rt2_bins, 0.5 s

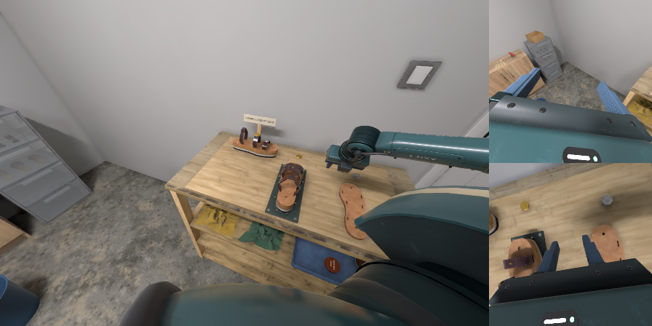R 370 -544 924, 36 -39 -85, -74 -67 0, 45. L 400 417 1234, 95 11 -29, -1 -92 -39, 110. Base. Head -26 40. Camera 106 -37 1325, 69 -33 -64, -43 -90 0

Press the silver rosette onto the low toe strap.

0 120 40 99 131 130 128 152 128 128 128 128 128 128 0 128 128 128 128 128
